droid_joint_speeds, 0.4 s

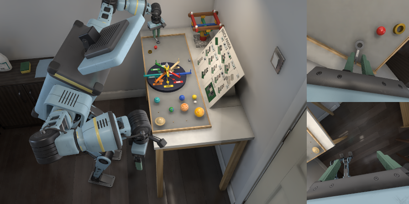R joints 12 124 32 102 123 -91 28, 445 -400 320, 0 0 -100, 0 -100 0, 110. L joints 99 103 -86 88 -84 73 -71, 305 693 51, 0 0 -100, -82 -58 0, 21. Torso joints 355. Base. Camera 606 -919 1299, -13 62 -77, 98 18 -3

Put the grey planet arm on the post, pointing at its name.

[0.00, 0.00, 0.00, 0.00, 0.00, 0.00, 0.00, 0.00, -0.03, -0.06, -0.16, -0.04, 0.01, -0.19, -0.01, 0.81, -0.001, 0.000, 0.000, 0.000]
